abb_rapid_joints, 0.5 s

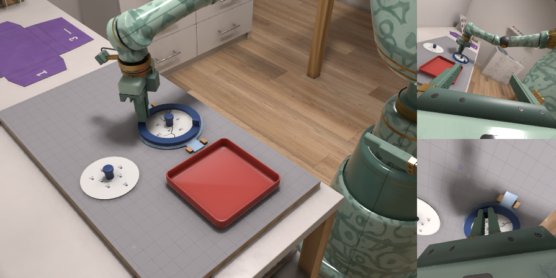R joints 43 36 -27 45 74 -96 -99, 497 -476 48, -1 1 -100, -88 -48 0, 9. L joints 43 34 -55 83 -63 75 -94, 428 40 262, -19 -98 -7, -93 16 33, 110. Torso joints 433. Camera 1001 158 671, -57 -49 -66, -65 76 -1
T_ROB_R: MoveAbsJ [42.7,36.0,-26.6,45.4,74.5,-96.1,-98.7], vmax, fine, tool0;
T_ROB_R: g_MoveTo 8.8;
T_ROB_L: MoveAbsJ [42.9,34.2,-54.9,82.9,-63.2,75.5,-94.0], vmax, fine, tool0;
T_ROB_L: g_MoveTo 110.0;
Set_torso [432.5];

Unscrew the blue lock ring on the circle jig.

T_ROB_R: MoveAbsJ [47.6,32.3,-29.9,39.2,72.5,-92.8,-126.9], vmax, fine, tool0;
T_ROB_R: g_MoveTo 0.0;
T_ROB_L: MoveAbsJ [43.0,34.2,-54.9,82.8,-63.2,75.5,-94.0], vmax, fine, tool0;
